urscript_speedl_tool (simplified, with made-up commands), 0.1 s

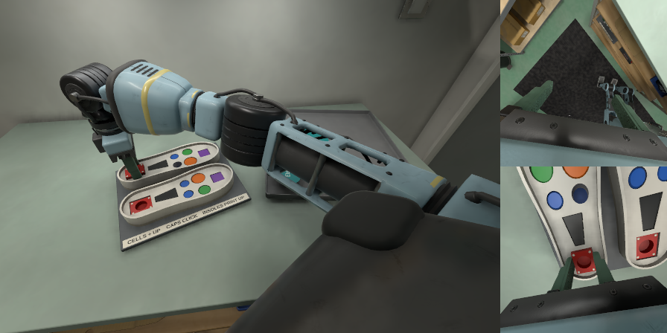R -289 374 384, 0 100 0, 45 -1 -89, 35. L -514 102 -225, 0 100 0, 75 0 66, 110. Base. Head -41 44. Camera 422, 0 69 72, 100 0 0

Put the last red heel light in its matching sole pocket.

right: speedl(in_tool([0.000, 0.000, 0.000, 0.00, 0.00, 0.00]), a=5)
right: rq_move(139)
left: speedl(in_tool([0.000, 0.000, 0.000, 0.00, 0.00, 0.00]), a=5)
left: rq_move(0)
set_base([0.000, 0.000, 0.00])
set_head([0.00, 0.00])
